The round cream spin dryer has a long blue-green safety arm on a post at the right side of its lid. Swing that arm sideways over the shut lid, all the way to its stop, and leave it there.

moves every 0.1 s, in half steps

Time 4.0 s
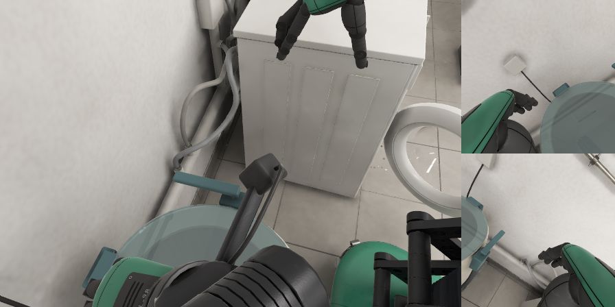C554 R527581352499600500405499530096t515488623i521606624m504606625r487607622l472604602e594559413 L474594267500600500595500470096t515512623i521394624m504394625r488393622l472396602e533593199

hold
Rt507504501i500503499m500501500
Rt537527501i501509496m500509499r500504499
Rt558557487i503525486m500522495r499513495l497504497
Rt550582467i505530479m500539482r497528485l494509493
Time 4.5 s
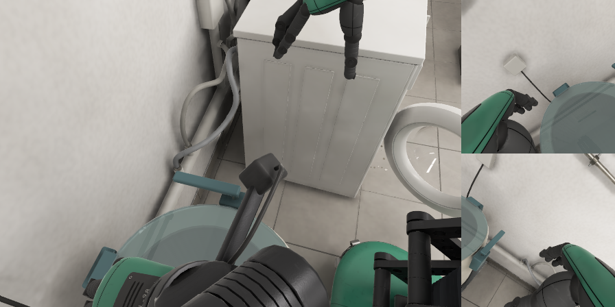C554 R527581352499600500405499530089t553512624i522615620m504617624r487612620l471605602e594559413 L474594267500600500595500470096t515512623i521394624m504394625r488393622l472396602e533593199

Rt510587453i505527478m500535479r496531480l490516486
Rt485561464i503516485r496521484l491516485
Ri501506494l494508492
Rt489509495i499500500m501500500
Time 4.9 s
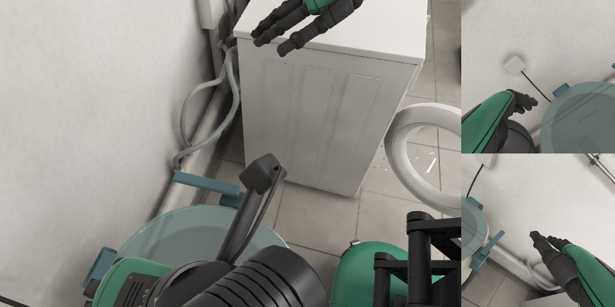C554 R527581352499600500405499530032t563599577i527641600m504651604r483642601l462619590e594559413 L474594267500600500595500470096t515512623i521394624m504394625r488393622l472396602e533593199

Rt495494506i493474520m500478515r500489509l499499501
Rt492479512i490441528m500425517r503447521l502477512
Rt483465511i492420520m501400482r506409498l511438506
Rt471457500i497438506m502422455r507415458l515425477
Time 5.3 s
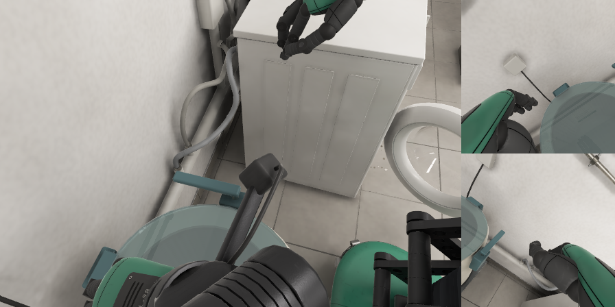C554 R527581352499600500405499530000t550582588i516586629m504576619r486586620l466590605e594559413 L474594267500600500595500470096t515512623i521394624m504394625r488393622l472396602e533593199

Rt473464493m502467456r505453450l511449457
Rt480477493m501494480r502489469l507483464
Rt491492496m500499494l503499485
Rt496496498m500500498r500500495l501500495
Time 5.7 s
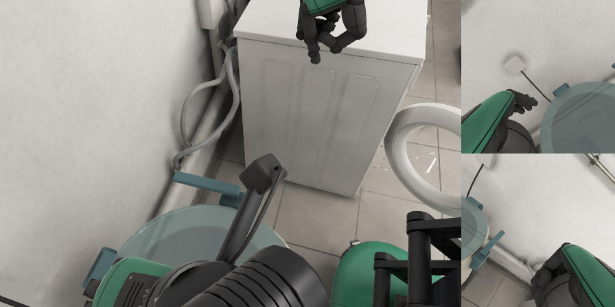C554 R527581352499600500405499530000t523547581i517553626m506544575r490540570l477539562e594559413 L474594267500600500595500470096t515512623i521394624m504394625r488393622l472396602e533593199

R496504501i501494498
R488510500
R471524498500500502500t499499500
R453538498501500504500
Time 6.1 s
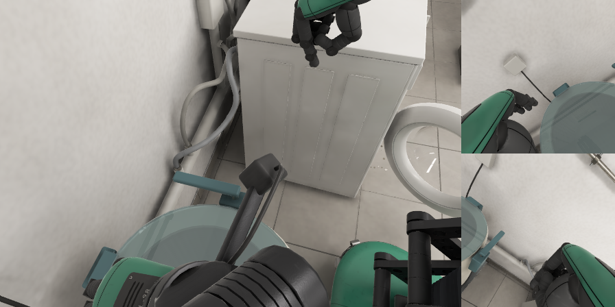C554 R524583352499600500405499530000t521544580i517548624m506544574r490540567l478539560e593560413 L474594267500600500595500470096t515512623i521394624m504394625r488393622l472396602e533593199

R437554496503500506500i500499500
R425566495503500506500i500499500
R419574494501500506500i499500500
R417576496501500508500e462524483
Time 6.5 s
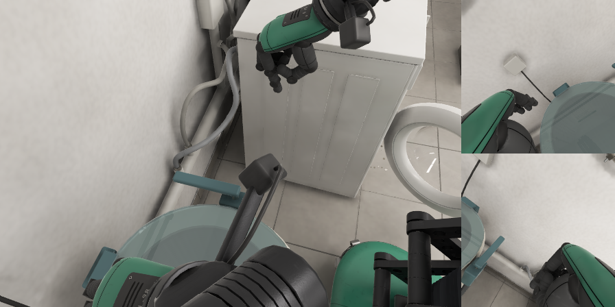C554 R509596351496600501405496530000t521544580i517547624m506544574r490540566l478539560e585565411 L474594267500600500595500470096t515512623i521394624m504394625r488393622l472396602e533593199

R419576496501500508500i500501500
R419576496503500508500
R421580496503500508500
R423582496501500508500i500502501
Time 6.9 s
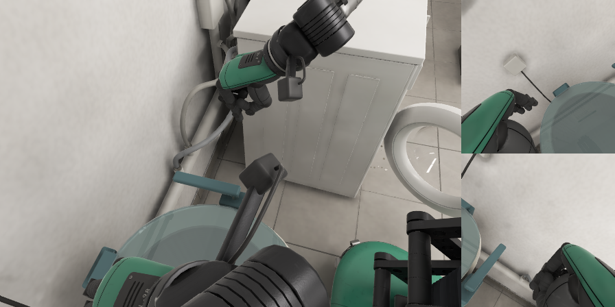C554 R492612350492600503405491530000t521544580i518546624m506544574r490540566l478539560e577570406 L474594267500600500595500470096t515512623i521394624m504394625r488393622l472396602e533593199

R429578497501500508500i500502501
R439568498501500508500e471528478
R455550498e477518481 L502498500
R471534498501500504500
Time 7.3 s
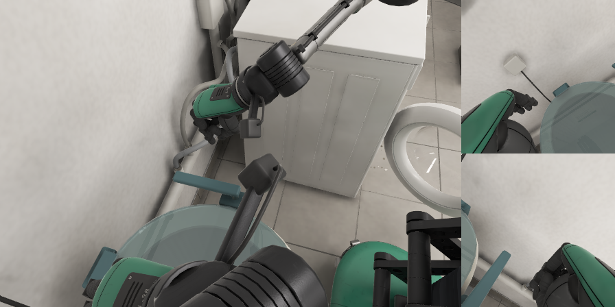C554 R480626350488599504405487529000t521544580i518548625m506544574r490540566l478539560e570577401 L474594267500600500595500470096t515512623i521394624m504394625r488393622l472396602e533594199

R486518498
hold
R500500500500500502500
hold
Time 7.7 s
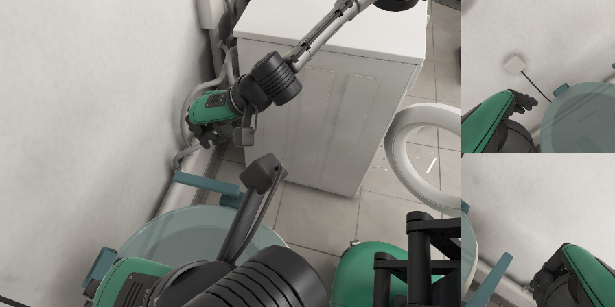C554 R478628349487599504405486529000t521544580i518548625m506544574r490540566l478539560e569578400 L474594267500600500595500470096t515512623i521394624m504394625r488393622l472396602e533594199

hold
R496504501
R488512498
R475526495
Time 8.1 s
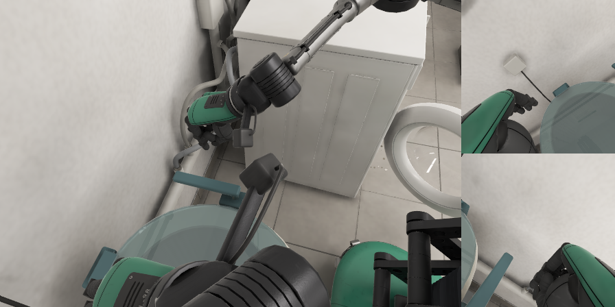C554 R477629349487599504405486529000t521544580i518548625m506544574r490540566l478539560e569578400 L474594267500600500595500470096t515512623i521394624m504394625r488393622l472396602e533594199

R465540492
R460546489500494500500
R460546483500484500500
R465536476500480502500
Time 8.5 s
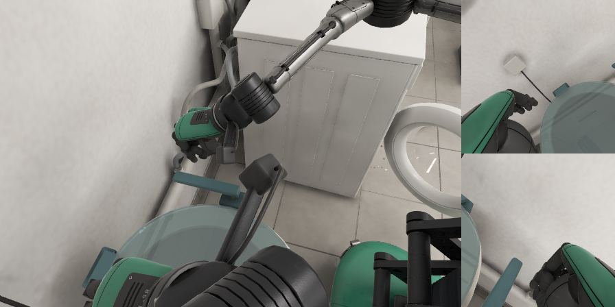C554 R469638347487599504404487525000t521544580i518548625m506544574r490540566l478539560e564583394 L474594267500600500595500470096t515512623i521394624m504394625r488393622l472396602e533594199

R474522469500478502500e485508480
R481508460498478502500e488500481
R484500456498478500500
R487498443498476500500i499501500
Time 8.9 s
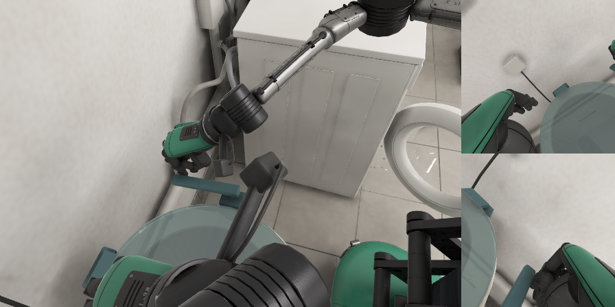C554 R464641341486599502401486510000t521544580i518547624m506544574r490540566l478539560e561584390 L474594268500600500595500470096t515512623i521394624m504394625r488393622l472396602e533593199

R487498431500472500500
R494498424500470502500
R502498423498468502500i500499500 L500500498
R513498426498468500500i500500501e490498481
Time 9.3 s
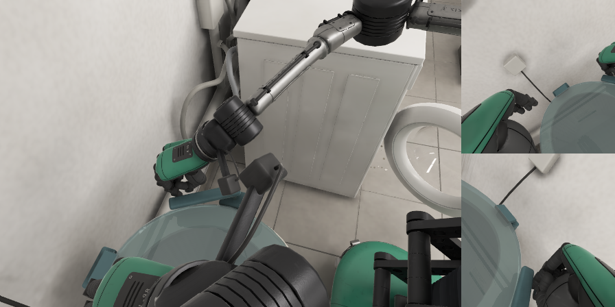C554 R463641328486599499401486491000t521544580i517547624m506544574r490540566l478539560e558586386 L474594267500600500595500470096t515512623i521394624m504394625r488393622l472396602e533593199

R521498427498468500500i500499500
R530498432500470500500i500501500
R538498433498470500500
R541498442498472500500i500501500
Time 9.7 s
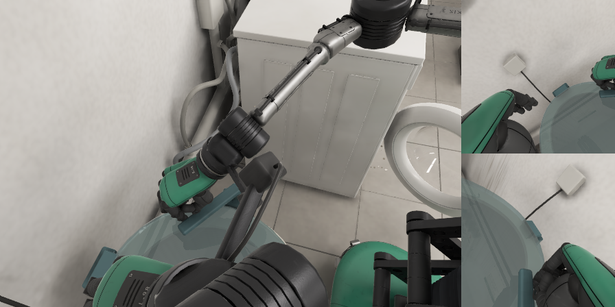C554 R467641315486599496406486470000t521544580i517549625m506544574r490540566l478539560e557585384 L474594268500600500595500470096t515512623i521394624m504394625r488393622l472396602e533593199

R539498455498476500500
R532498466500482498500i500498500 L502498498
R529498474500486498500
R525498479500488498500i501496499
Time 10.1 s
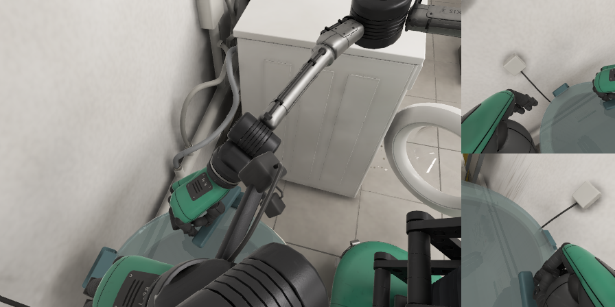C554 R473641309487599495410486458000t521544580i517551626m506544574r490540566l478539560e558586385 L474594268500600500595500470096t515512623i521394624m504394625r488393622l472396602e533593199

R522498483498490500500i501495498
R514498486i500497499e500494502
hold
hold
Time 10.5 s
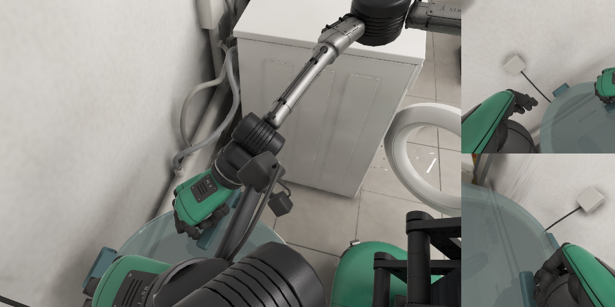C554 R475641308487599494412486455000t521544580i516554626m506544574r490540566l478539560e558585385 L474594268500600500595500470096t515512623i521394624m504394625r488393622l472396602e532593199

R511498489i501494498
Ri501493498
Ri501492497
Ri501491497
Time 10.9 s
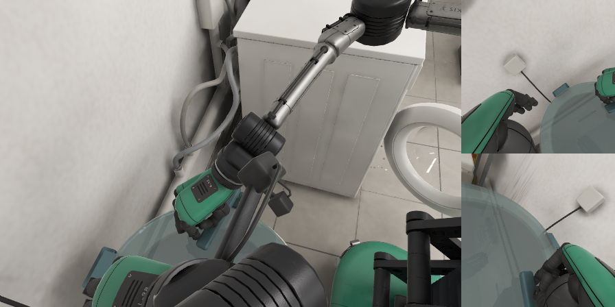C554 R475641308487599494412486455000t521544580i516554626m506544574r490540566l478539560e558585386 L474594268500600500595500470096t515512623i521394624m504394625r488393622l472396602e533593199

hold
Ri502489497
Ri502489496
R503496492 L502498498
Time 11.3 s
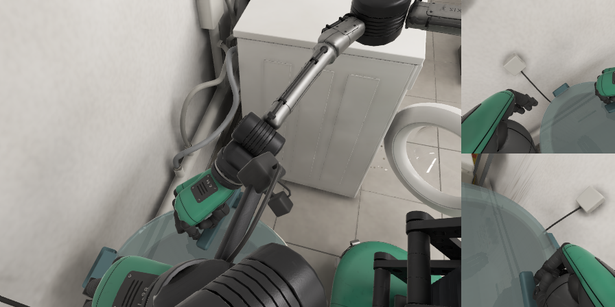C554 R474641308487599494412485455000t521544580i516553626m506544574r490540566l478539560e558585386 L474594268500600500595500470096t515512623i521394624m504394625r488393622l472396602e533593199

R496490497i502489496
R492468503i502488496
R491442509500498500500i502488495
R506418513i502487494
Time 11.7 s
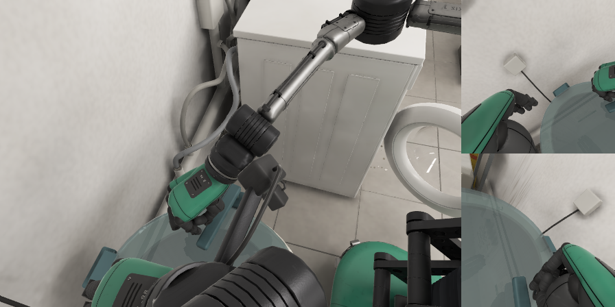C554 R473636309487599493412486454000t521544580i518542622m506544574r490540566l478539560e558583385 L474594267500600500595500470096t515512623i521394624m504394625r488393622l472396602e533593199

R524406515i500502501e517452526 L502500500
R542402511i498508504
R552406510i499506503
R553420507i499503501
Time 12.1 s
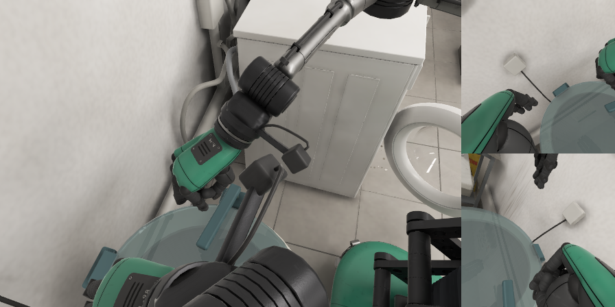C554 R480617311487599493412485454000t521544580i518545624m506544574r490540566l478539560e562574391 L474594267500600500595500470096t515512623i521394624m504394625r488393622l472396602e533593199

R549436506i499502501 L500498500
R537456503
R525472503
R512486500
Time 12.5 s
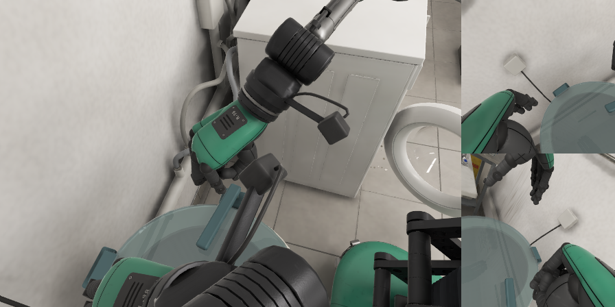C554 R488607312487599493412485454000t521544580i517547624m506544574r490540566l478539560e566570395 L474594267500600500595500470096t515512623i521394624m504394625r488393622l472396602e533593199

hold
hold
R500500500
Re502490500
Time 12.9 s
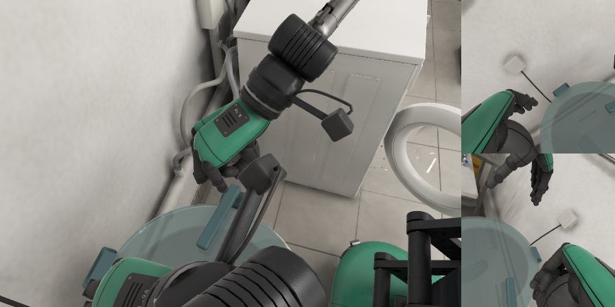C554 R488606312487599493412486454000t521544580i517547624m506544574r490540566l478539560e566569395 L474594267500600500595500470096t515512623i521394624m504394625r488393622l472396602e533593199

hold
hold
hold
hold
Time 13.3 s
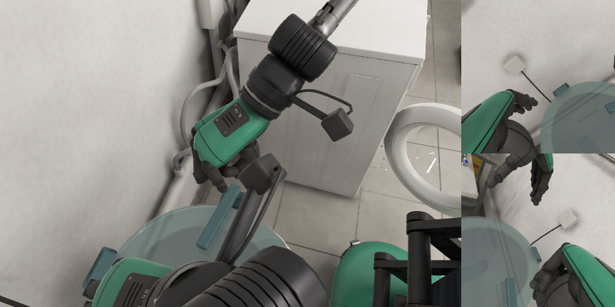C554 R488606312487599493412486454000t521544580i517547624m506544574r490540566l478539560e566568395 L474594267500600500595500470096t515512623i521394624m504394625r488393622l472396602e533594199

hold
hold
hold
hold
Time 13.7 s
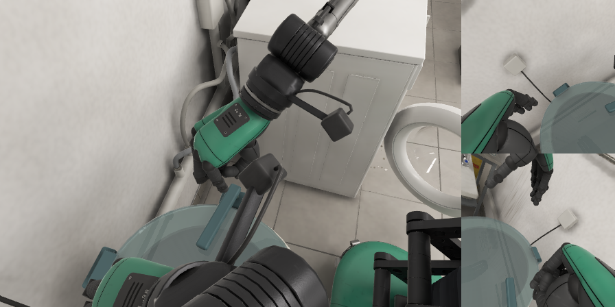C554 R488606312487599493412486454000t521544580i517547624m506544574r490540566l478539560e566568395 L474594267500600500595500470096t515512623i521394624m504394625r488393622l472396602e533594199

hold
hold
hold
hold
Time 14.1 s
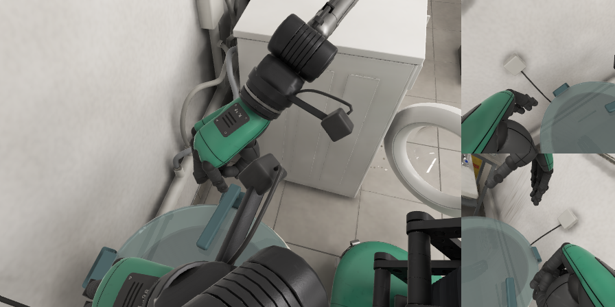C554 R488606312487599493412486454000t521544580i517547624m506544574r490540566l478539560e566568395 L474594267500600500595500470096t515512623i521394624m504394625r488393622l472396602e533594199

hold
hold
hold
hold
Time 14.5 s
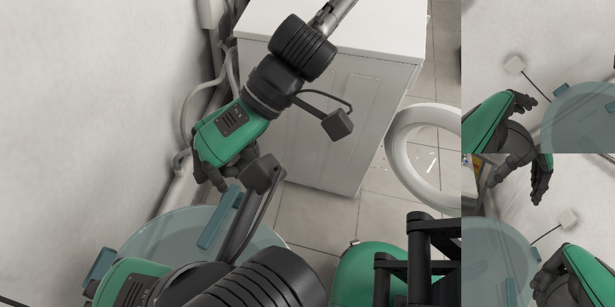C554 R488606312487599493412486454000t521544580i517547624m506544574r490540566l478539560e566568395 L474594267500600500595500470096t515512623i521394624m504394625r488393622l472396602e533594199

hold
hold
hold
hold
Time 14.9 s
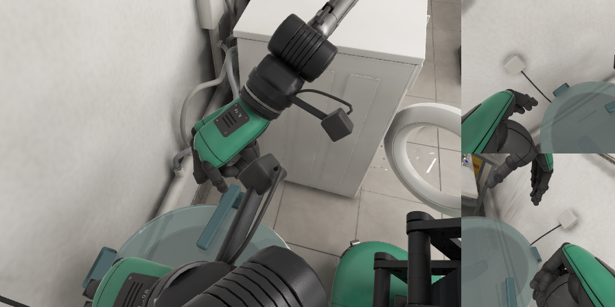C554 R488606312487599493412486454000t521544580i517547624m506544574r490540566l478539560e566568395 L474594267500600500595500470096t515512623i521394624m504394625r488393622l472396602e533594199

done
